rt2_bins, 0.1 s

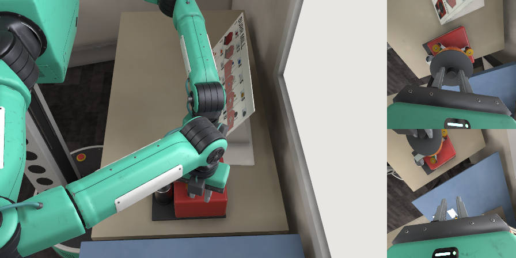R 488 -458 1121, 0 -1 -100, 94 -34 0, 24. L 501 -268 1013, -6 -9 -99, 84 -55 -1, 34. Base. Camera 457 -853 1887, 2 61 -79, 100 -3 0

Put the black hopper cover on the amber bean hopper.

0 128 128 128 128 128 128 200 128 128 133 128 128 128 176 128 128 128
